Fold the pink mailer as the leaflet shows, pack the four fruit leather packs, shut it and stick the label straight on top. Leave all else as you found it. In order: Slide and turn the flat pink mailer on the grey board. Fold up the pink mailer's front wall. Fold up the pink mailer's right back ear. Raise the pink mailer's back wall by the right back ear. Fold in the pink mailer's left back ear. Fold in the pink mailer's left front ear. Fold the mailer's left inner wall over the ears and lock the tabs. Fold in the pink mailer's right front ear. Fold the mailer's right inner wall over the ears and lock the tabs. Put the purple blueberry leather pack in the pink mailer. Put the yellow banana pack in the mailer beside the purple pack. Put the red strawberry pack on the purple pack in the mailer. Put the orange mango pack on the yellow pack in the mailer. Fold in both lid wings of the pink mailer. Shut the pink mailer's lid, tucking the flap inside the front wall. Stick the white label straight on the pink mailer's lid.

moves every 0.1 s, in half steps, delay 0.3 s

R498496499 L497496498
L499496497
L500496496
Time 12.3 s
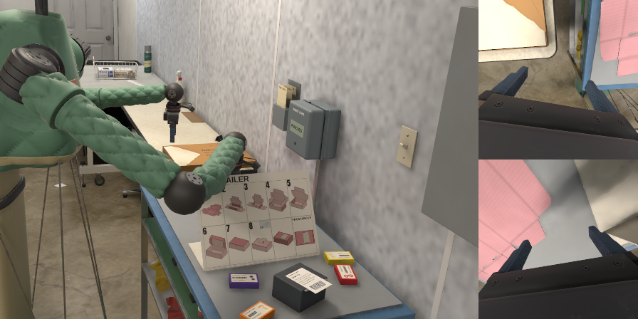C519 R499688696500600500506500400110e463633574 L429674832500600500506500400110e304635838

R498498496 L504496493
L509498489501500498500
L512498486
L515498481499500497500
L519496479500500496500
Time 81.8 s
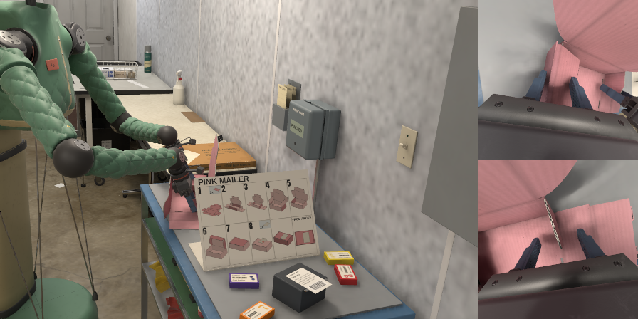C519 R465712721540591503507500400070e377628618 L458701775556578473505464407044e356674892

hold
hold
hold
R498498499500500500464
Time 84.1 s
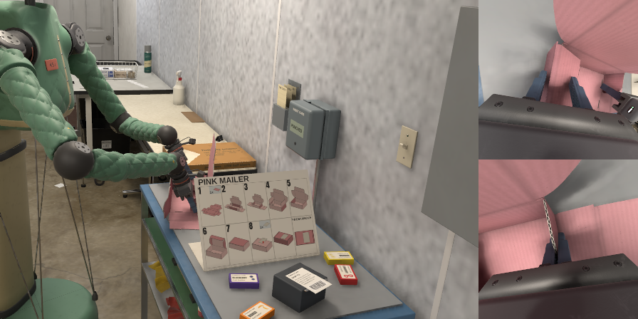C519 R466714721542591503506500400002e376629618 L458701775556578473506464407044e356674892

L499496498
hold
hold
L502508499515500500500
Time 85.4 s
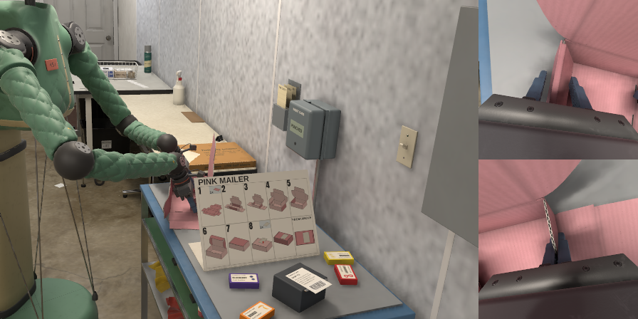C519 R466714721542591503506500400002e376629618 L461709777558582503506499400044e365675883

L498498501500500500460
L498498501500500500460
L499498502500500500460
R496512499499500502500 L499498504502500501470
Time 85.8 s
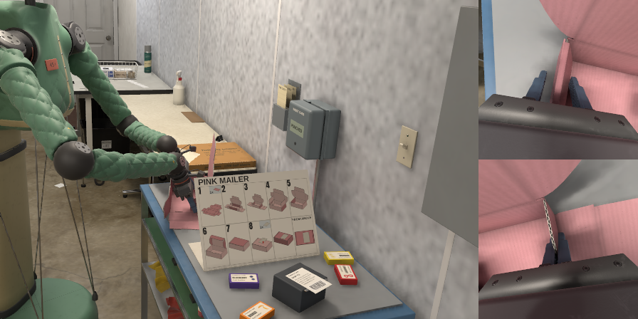C519 R466714721542591503506500400002e376629618 L461710777557582504507500400044e365675883

hold
hold
L499502502
L499508502510500501500
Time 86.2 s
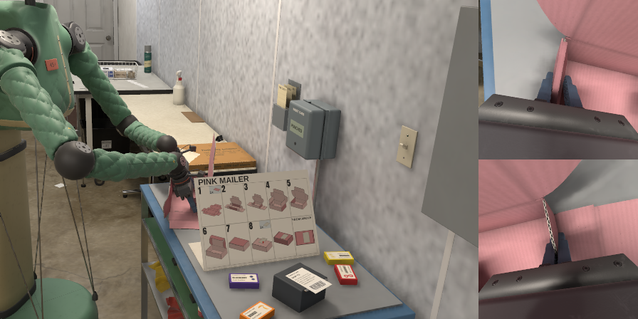C519 R465714722541591503507500400002e376629619 L461709777558582503506499400019e365675883

L499514502518500501500
hold
L499514502
hold
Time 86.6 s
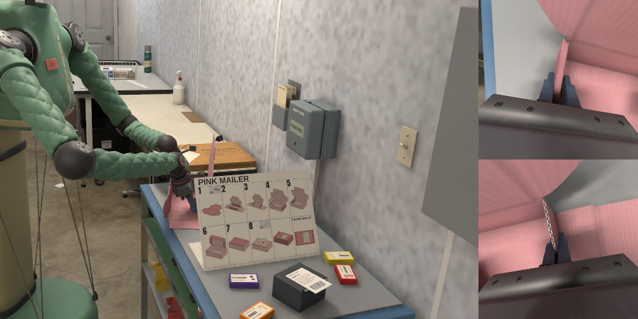C519 R465714722542591503507500400002e376629619 L461709777558582505506502400017e366675882

hold
hold
L500514506
L500514508
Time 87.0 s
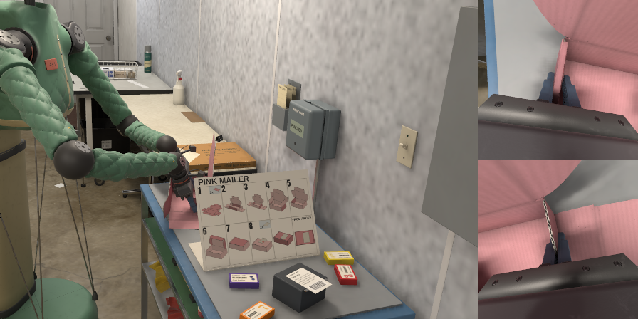C519 R465714722542591503507500400002e376629619 L461709777558581506505503400016e366675882

hold
hold
hold
L500518500508498502497
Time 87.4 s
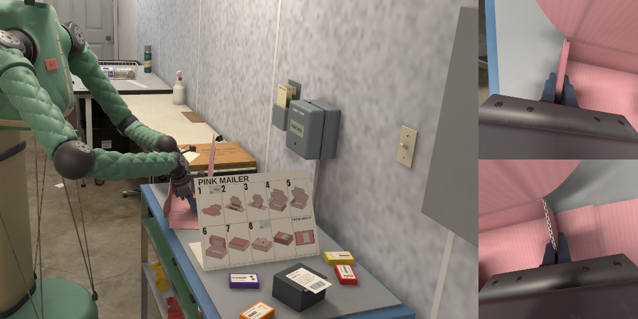C519 R465714721541591503507500400002e376629619 L460710778558582506505504400010e366675883

L501524498
L499528496506498500497
L500526494506498500500
L500520494
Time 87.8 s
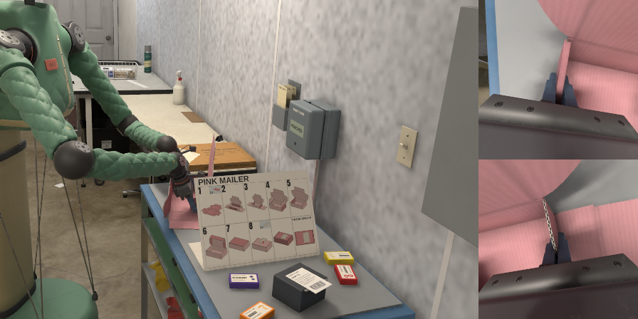C519 R465714721542591503507500400002e376629619 L461711778557582507506504400011e366675882

L500518494506498500507
hold
hold
R498506501499500502540 L502514494505498497490
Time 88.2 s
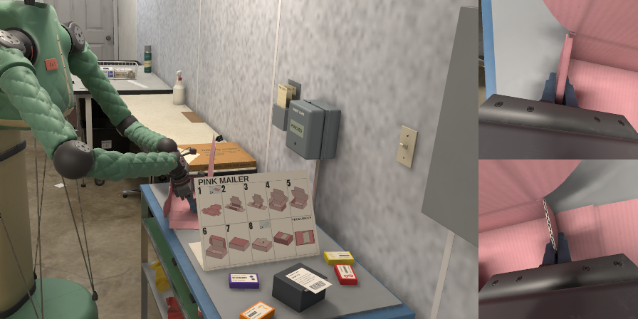C519 R465714721542591503507500400002e376629619 L460713778556582507505505400011e366675882

R497498503501502498540 L502512494503498497500
R501482517501502482540 L502504494499498496500
R506466533502500467540 L502496494495498494500
R508468542502500471523 L500494500498498493500
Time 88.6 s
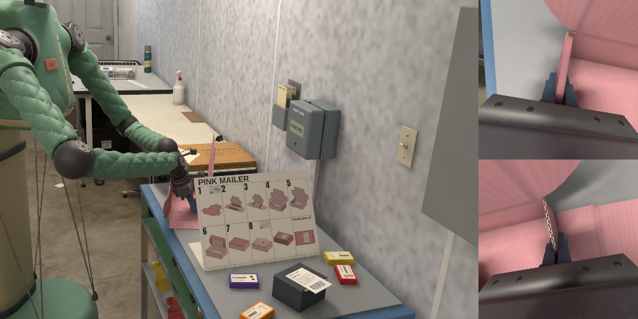C519 R465714721542591502506500400002e376629619 L460713778555583507505505400011e366675882

R507482546500500485500e518514531
R510492549500500494500e530510538
R514494548e531510543 Le510498495
R519498546e531510543
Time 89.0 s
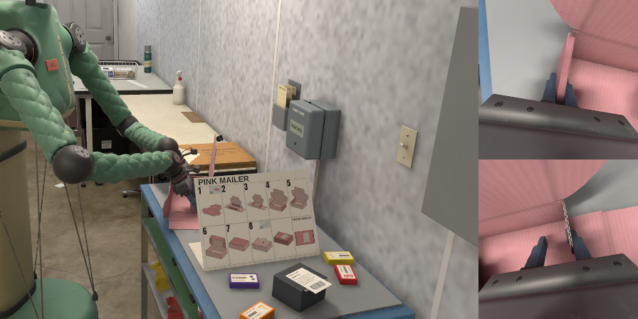C519 R467710728556582503506500400051e376633621 L461712777556583504506501400009e365676882

R523498541
R514498523
R499492504
R469464491
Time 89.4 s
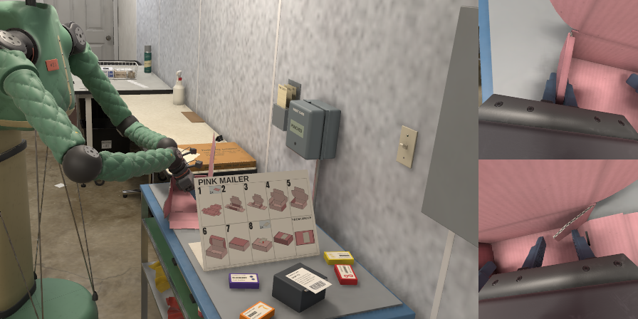C519 R471709738558582503506500400050e382635629 L461712777557582505506501400009e366676883

R444436479499498502500
R438430458494486506500e485448441
R443444439485474514500e489426434
R452460416476462522500e490414432
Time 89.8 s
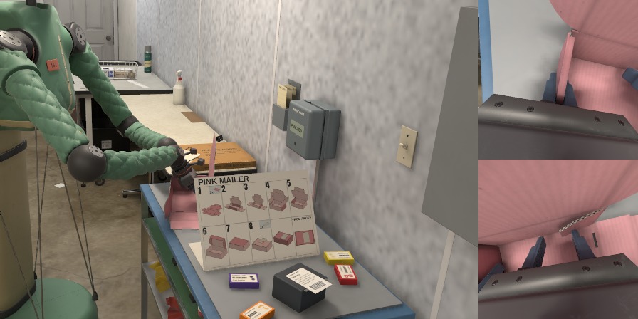C519 R468704739557582503506500400050e380633625 L461712777556582505507501400009e366676883

R455472409473452525500e487408433
R451482422475444526500
R444490445478442525500
R437498466480438523500
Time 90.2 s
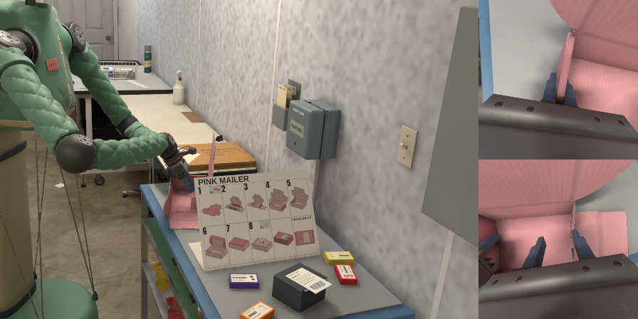C519 R457693725547588504529489405050e377615610 L461712777557582505506501400009e365675883

R434502482483436520500
R435504488486436519500e505458489
R433504488485436521500
R433502488485436521500
